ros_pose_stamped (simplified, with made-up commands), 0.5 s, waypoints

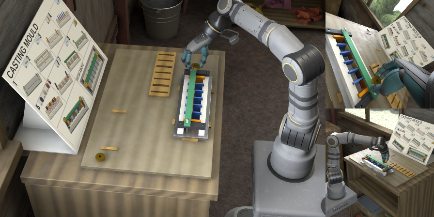R 382 -177 109, -1 0 -100, 94 34 0, 20, tips 13 22 104, 21 54 105, 5 55 105. Base. Camera 348 1082 1112, 8 -72 -69, -99 -10 -1
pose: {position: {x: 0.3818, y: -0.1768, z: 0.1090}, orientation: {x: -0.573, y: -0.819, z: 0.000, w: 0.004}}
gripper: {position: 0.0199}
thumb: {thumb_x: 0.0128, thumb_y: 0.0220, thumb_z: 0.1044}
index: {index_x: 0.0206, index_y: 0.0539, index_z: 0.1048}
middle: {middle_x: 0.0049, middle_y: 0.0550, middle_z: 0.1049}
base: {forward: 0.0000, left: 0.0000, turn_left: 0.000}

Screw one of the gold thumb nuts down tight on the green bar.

pose: {position: {x: 0.3880, y: -0.2083, z: 0.0982}, orientation: {x: -0.579, y: -0.815, z: 0.001, w: 0.000}}
gripper: {position: 0.0049}
thumb: {thumb_x: 0.0148, thumb_y: 0.0310, thumb_z: 0.1024}
index: {index_x: 0.0196, index_y: 0.0499, index_z: 0.1038}
middle: {middle_x: 0.0049, middle_y: 0.0510, middle_z: 0.1039}
base: {forward: 0.0000, left: 0.0001, turn_left: 0.000}
